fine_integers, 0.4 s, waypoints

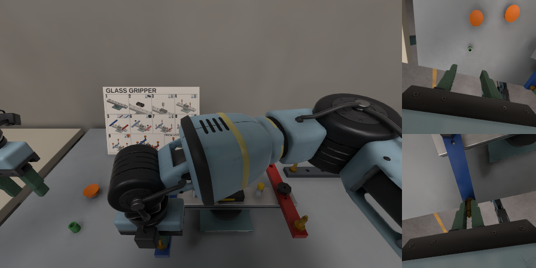R 331 88 140, -1 0 -100, -2 -100 0, 11. L 398 382 219, 0 -1 -100, 0 -100 1, 51. Base. Camera 187 0 536, 79 0 -61, 0 -100 0
33081,8788,14021,-31397,243,83,1061,39805,38208,21870,31362,44,-48,5131,0,0,0

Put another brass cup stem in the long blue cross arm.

33070,8797,13144,-31402,245,89,0,39802,38205,21871,31362,42,-48,5131,-1,-22,-1
